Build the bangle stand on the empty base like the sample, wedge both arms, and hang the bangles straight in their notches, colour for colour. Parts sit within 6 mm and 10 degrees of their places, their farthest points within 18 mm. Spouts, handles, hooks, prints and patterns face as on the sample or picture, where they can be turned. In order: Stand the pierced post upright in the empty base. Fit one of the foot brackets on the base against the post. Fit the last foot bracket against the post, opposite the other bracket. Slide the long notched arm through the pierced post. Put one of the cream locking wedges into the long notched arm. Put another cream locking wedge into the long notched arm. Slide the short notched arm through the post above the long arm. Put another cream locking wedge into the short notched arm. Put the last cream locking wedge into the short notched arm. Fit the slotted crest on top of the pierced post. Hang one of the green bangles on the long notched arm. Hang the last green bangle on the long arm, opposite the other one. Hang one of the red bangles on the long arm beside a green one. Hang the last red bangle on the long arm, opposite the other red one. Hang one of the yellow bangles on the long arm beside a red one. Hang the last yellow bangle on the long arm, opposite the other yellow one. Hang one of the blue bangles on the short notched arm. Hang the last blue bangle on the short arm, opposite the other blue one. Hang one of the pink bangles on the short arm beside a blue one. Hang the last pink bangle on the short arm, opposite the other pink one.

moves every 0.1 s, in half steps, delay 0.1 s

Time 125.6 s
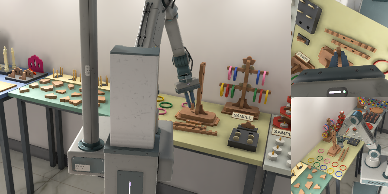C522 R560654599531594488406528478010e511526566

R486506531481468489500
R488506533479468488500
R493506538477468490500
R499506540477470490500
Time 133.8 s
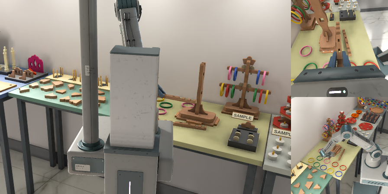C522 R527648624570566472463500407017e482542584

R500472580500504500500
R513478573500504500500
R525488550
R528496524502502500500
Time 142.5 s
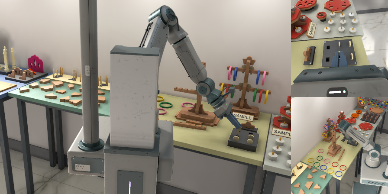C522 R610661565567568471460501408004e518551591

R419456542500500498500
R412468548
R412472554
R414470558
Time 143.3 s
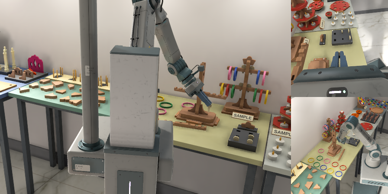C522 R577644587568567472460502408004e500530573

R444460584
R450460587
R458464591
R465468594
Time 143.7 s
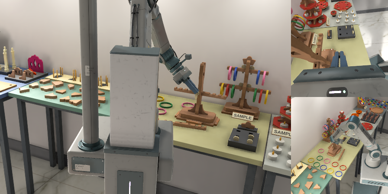C522 R565635604568568471460502409004e496529571

R479474595
R494482588500500502500
R512494563
R522504536
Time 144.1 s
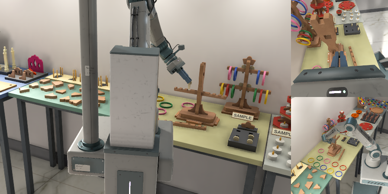C522 R559629623567568471459501409004e496533577

R519504513
hold
hold
hold
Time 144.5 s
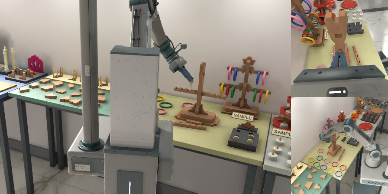C522 R563630628567568471460501409004e497536580

R517502491
R531506484498500500500
R535510482
R527512488
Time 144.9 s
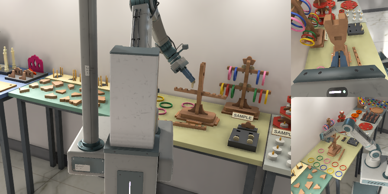C522 R566630626567568471460501409004e499536580

hold
R504502498
hold
hold
R500504500
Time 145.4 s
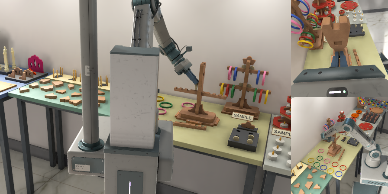C522 R569632625567568471460500409004e500537581

R500508500
R500512500500500498500
R500512500500500496500
R498514500498500494500
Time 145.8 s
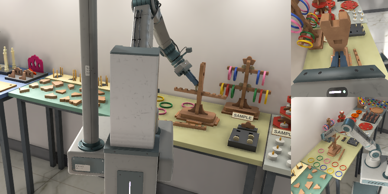C522 R569634625568567471460501408004e500537581

R498516500498500494500
R500518500
R502520498
R502522498
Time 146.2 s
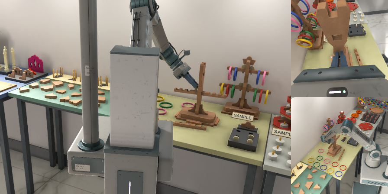C522 R569637625570565470460502408004e498540584

R502524498
R502522500
R500520500
R500520500
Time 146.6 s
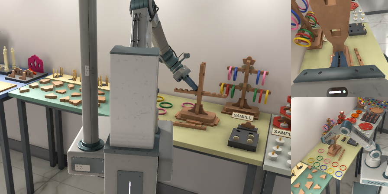C522 R569640625571564470460502408004e498542586

R502520498500500504500
R502520498
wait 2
R502514498501500508500
R504506498503500510500
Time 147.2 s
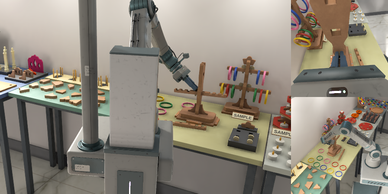C522 R569640625571563470460502408004e498543586

R502502498503500510500
R502498500503500508515
R502496500
hold
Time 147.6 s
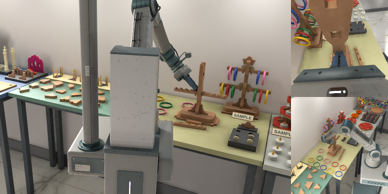C522 R569640625568568471460501408004e500541584

hold
R498500500
hold
hold
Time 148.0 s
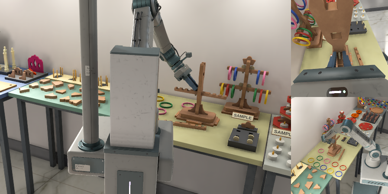C522 R569639625567568471460501408019e500540584

hold
R498496502
R485484507
R473474512502502500500
R469472510508508503500
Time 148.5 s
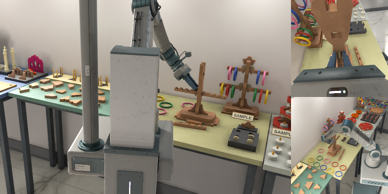C522 R568638625567568471460501408019e500539583

R473476508516514503500
R476480500524520506500
R476486494528524508500
R479490488528526508500
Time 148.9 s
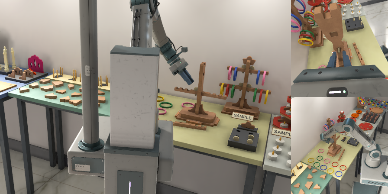C522 R562633627563573473452510413019e498535579

R479494485528528508500
R479498481528528508500
R480500477526528508500
R482502475523528510500
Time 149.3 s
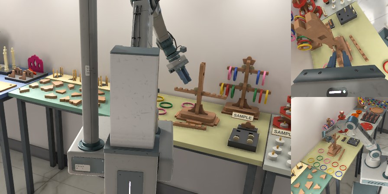C522 R558631624554581477435523428019e499530573

R484504473523528510500
R488506469523530510500
R490508467521530510500
R492510467519530511500
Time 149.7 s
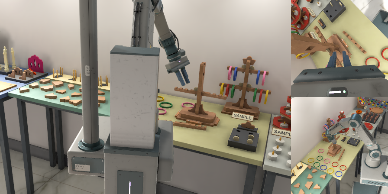C522 R554632618544588482420529448019e500525566

R496512466519532511500
R501514464519532511500
R503514464517532511500
R506514464517532513500
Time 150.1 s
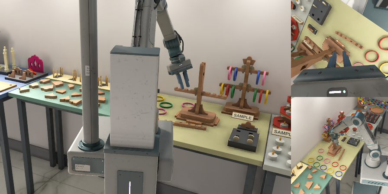C522 R553635611533594487408528471019e502522561

R510516465517532513500
R515516463515532513500
R516516465513534513500
R519516463513534515500
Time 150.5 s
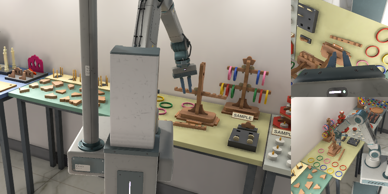C522 R556638603521597492402521497019e506520556

R523518463511534515500
R529516464511534515500
R533516464511534515500
R537518462509532517500
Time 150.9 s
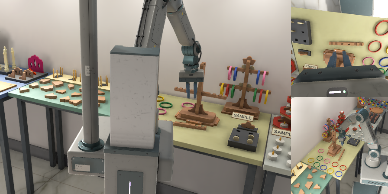C522 R560642595509600497403510523019e513520553

R539518463507532517500
R540516467507534517500
R542514467507534517500
R547516465505534516500
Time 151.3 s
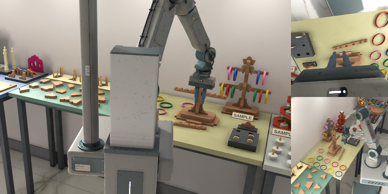C522 R569645588497600502411496546019e522521552

R551516465503534518500
R553516466503534518500
R553514466503534518500e554528508
R554514468501534518500
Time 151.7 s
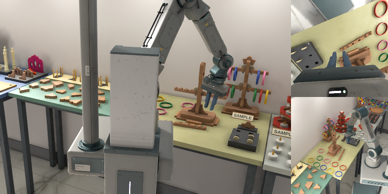C522 R579649580485599507427484566019e534526552

R554514470499532520500
R556514470499532520500
R556512470499532520500
R556512470497532520500
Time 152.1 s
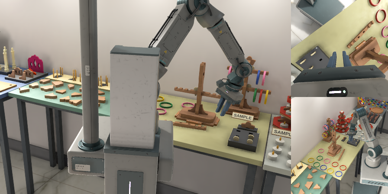C522 R591652574473596512448475582019e546533554

R556512472497532520500
R556512474494532522500
R554512474494532522500
R550514475494530522500
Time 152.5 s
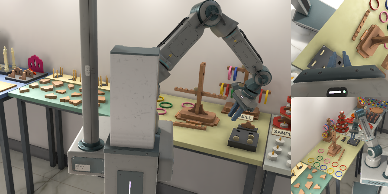C522 R603654568462591517472472592019e558543553

R548512477492530522500
R545512481490530523500
R543514483490528523500
R537514483490528523500
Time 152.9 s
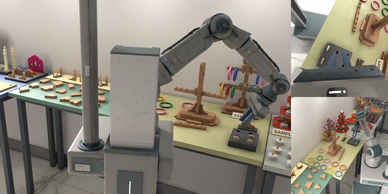C522 R613657563452585521498475597019e570555551

R533514484490528523500
R527514488488528525500
R523516492488526525500
R514516495488524523500
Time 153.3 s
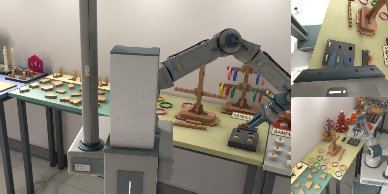C522 R620660559442577526522484596019e579568547

R508516497488522521500
R504512498491518517500
R502510500493512514500
hold
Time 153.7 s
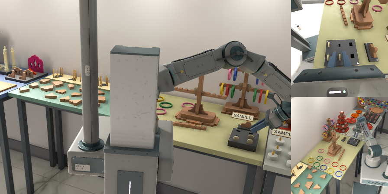C522 R622663559435570529538497592019e584578544

hold
hold
hold
R498512500
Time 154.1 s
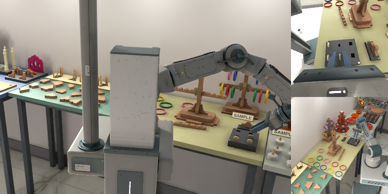C522 R622663559434569530540500591019e585580544

R498524500
R500528500
R502524500
R500522500
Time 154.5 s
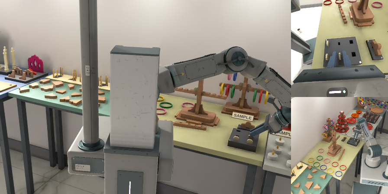C522 R622668559433569530540500592019e585583544

R500518500
R500508500
hold
R498500500500500500481
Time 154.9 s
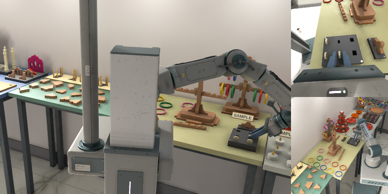C522 R622671559434569530540500592019e586585544

hold
R500500500
hold
hold
hold
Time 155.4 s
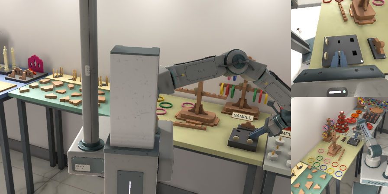C522 R622671559434569530540500592004e586585544

R500496500
R500482500
R500464500
R498442504
R493430512
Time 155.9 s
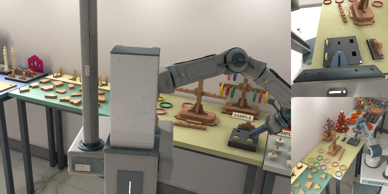C522 R622667559434569530540499591004e586583544

R478428535
R458436561e457436543
R444446582
R440456588
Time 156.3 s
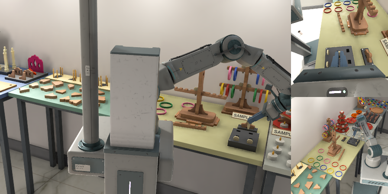C522 R618653565434569530541499591004e580570548

R438458586500500500500
R438456584
R440452586
R444448586
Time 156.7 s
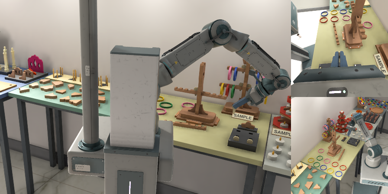C522 R605644584434569530540499591004e569558557

R446446586
R448450587
R452460589
R456474585
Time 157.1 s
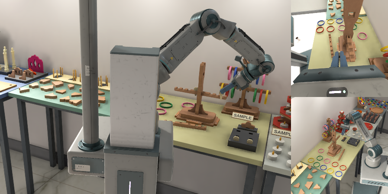C522 R593633602434569530540499591004e558550563

R465488568
R473502544
R486506521
hold
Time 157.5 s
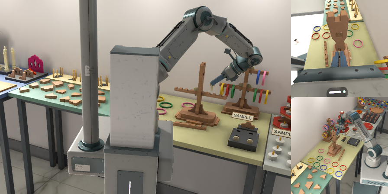C522 R585630616434569530540499592004e553549568

hold
hold
R483502507
R467504514
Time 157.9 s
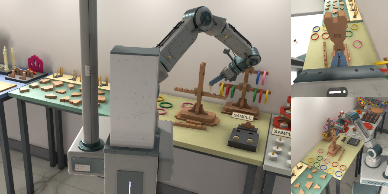C522 R584630617434569530541499591004e553549568

R463508515
R473510510
R488508505
hold
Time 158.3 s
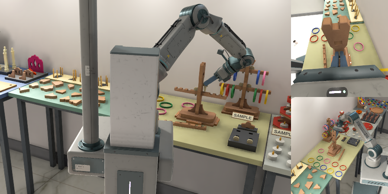C522 R578632620434569530540499591004e549547569

hold
hold
R500504500
R502508500500498502500
R502510500
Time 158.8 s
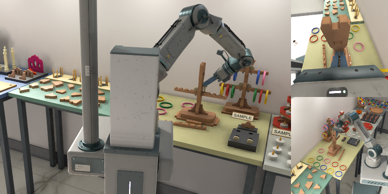C522 R578633620434569530540499592004e549547569

R502512500500500504500
R500514498502502506500
R500516498502500506500
R500518500e505514510
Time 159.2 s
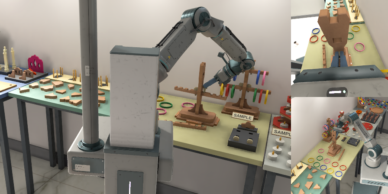C522 R578635620431566530540500592004e551549570

R500522500
R498524500500500500500
R498524500
R498524500
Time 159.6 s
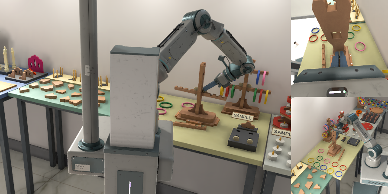C522 R578639620430565530540500592004e553552571

R498522500
R500520500
hold
hold
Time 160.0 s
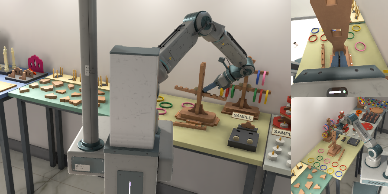C522 R578640620429564531540500592004e554554572

R498514500496500494500
R498508502495500492500
R498502502495500490500
R498498500497500492515
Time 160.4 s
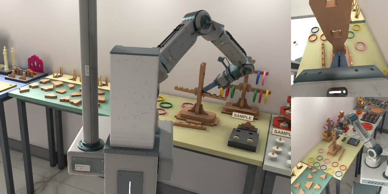C522 R578640620431566530540500592004e553553572

R498498500
hold
R500498500
R502496498
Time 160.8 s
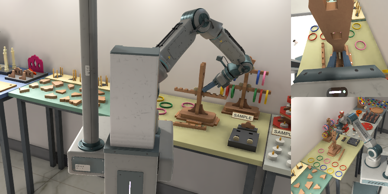C522 R578640620433568529540500592019e551551572

R515484493
R527472484
R535468462504498502500
R530476440508494507512
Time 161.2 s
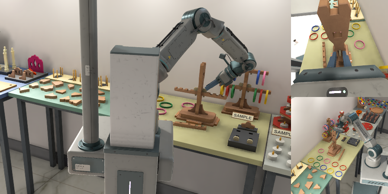C522 R581636618433568529540500592019e552550571

R508506420510492507500
R480540416508492505500
R455564425504492504500
R446576440
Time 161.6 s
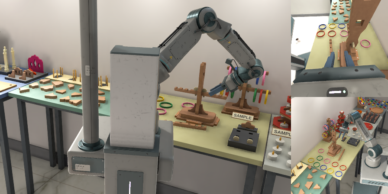C522 R581639602429564530535496594031e556549565

R443586458498494502500
R440590474498492500500e502528526
R440590494496492500500
R447582510494494498500
